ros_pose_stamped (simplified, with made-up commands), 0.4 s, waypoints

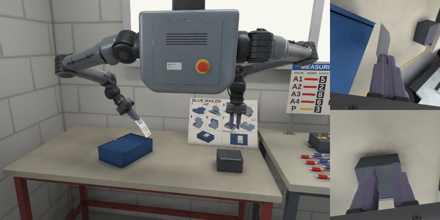R 342 -225 192, 0 0 -100, 6 -100 0, 23. L 355 308 198, -12 -71 -69, -9 -69 72, 0. Base. Camera -912 -72 599, 95 16 -26, 17 -99 0
right_pose: {position: {x: 0.3425, y: -0.2247, z: 0.1919}, orientation: {x: -0.999, y: -0.032, z: 0.000, w: 0.002}}
right_gripper: {position: 0.0230}
left_pose: {position: {x: 0.3552, y: 0.3080, z: 0.1979}, orientation: {x: 0.918, y: -0.064, z: -0.040, w: 0.389}}
left_gripper: {position: 0.0003}
base: {forward: 0.0000, left: 0.0000, turn_left: 0.000}

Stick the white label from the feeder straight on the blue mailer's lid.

right_pose: {position: {x: 0.3425, y: -0.2248, z: 0.1919}, orientation: {x: -0.999, y: -0.032, z: 0.000, w: 0.001}}
left_pose: {position: {x: 0.3011, y: 0.3803, z: 0.1825}, orientation: {x: 0.869, y: -0.184, z: -0.098, w: 0.449}}
base: {forward: 0.0000, left: -0.0001, turn_left: 0.000}
